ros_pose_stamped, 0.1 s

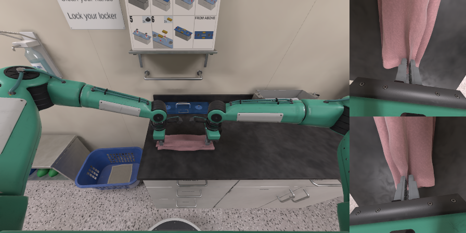R 510 -171 29, 1 0 -100, 100 0 1, 5. L 508 70 30, 0 1 -100, -100 0 0, 7. Base. Head 0 41. Camera 140 0 536, 75 0 -66, 0 -100 0
right_pose: {position: {x: 0.5097, y: -0.1707, z: 0.0294}, orientation: {x: 0.708, y: 0.706, z: 0.003, w: 0.003}}
right_gripper: {position: 0.0054}
left_pose: {position: {x: 0.5084, y: 0.0699, z: 0.0304}, orientation: {x: -0.706, y: 0.708, z: 0.002, w: 0.002}}
left_gripper: {position: 0.0065}
base: {forward: 0.0000, left: 0.0000, turn_left: 0.000}
head: {pan: 0.002, tilt: 0.720}

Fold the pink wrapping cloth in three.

right_pose: {position: {x: 0.5066, y: -0.1706, z: 0.0294}, orientation: {x: 0.708, y: 0.706, z: 0.013, w: 0.012}}
right_gripper: {position: 0.0190}
left_pose: {position: {x: 0.5054, y: 0.0700, z: 0.0306}, orientation: {x: -0.703, y: 0.711, z: -0.011, w: 0.009}}
left_gripper: {position: 0.0192}
base: {forward: 0.0000, left: 0.0002, turn_left: 0.000}
